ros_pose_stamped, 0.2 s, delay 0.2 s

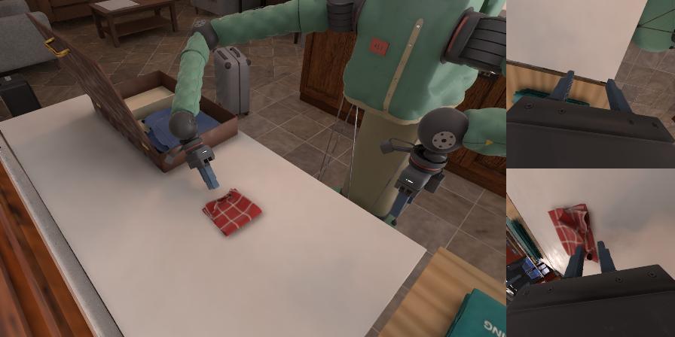R 756 -185 43, 3 67 -74, -3 -74 -67, 26. L 550 296 190, 7 0 -100, -100 1 -7, 59. Base. Camera 1146 394 736, -52 -53 -67, -72 69 1
right_pose: {position: {x: 0.7559, y: -0.1852, z: 0.0431}, orientation: {x: -0.933, y: 0.020, z: -0.009, w: 0.358}}
right_gripper: {position: 0.0258}
left_pose: {position: {x: 0.5501, y: 0.2957, z: 0.1902}, orientation: {x: -0.704, y: 0.709, z: -0.027, w: 0.025}}
left_gripper: {position: 0.0585}
base: {forward: 0.0000, left: 0.0000, turn_left: 0.000}

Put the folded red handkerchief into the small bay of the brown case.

right_pose: {position: {x: 0.7530, y: -0.1939, z: 0.0729}, orientation: {x: -0.959, y: 0.020, z: -0.009, w: 0.281}}
right_gripper: {position: 0.0327}
left_pose: {position: {x: 0.5500, y: 0.2959, z: 0.1900}, orientation: {x: -0.704, y: 0.709, z: -0.027, w: 0.024}}
base: {forward: 0.0000, left: 0.0000, turn_left: -0.001}
